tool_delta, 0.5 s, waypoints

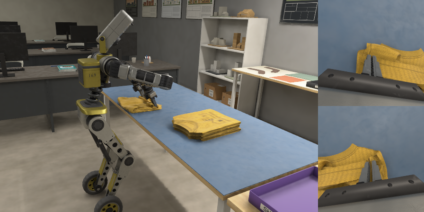R -12 616 1826, 38 90 20, 47 0 -88, 8. L -108 616 2024, 39 90 20, 47 -1 -88, 3. Base. Camera 646, 1 32 95, 100 -3 0

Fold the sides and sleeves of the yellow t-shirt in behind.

R508501507500499500499 L508499507501499500497 B500500500
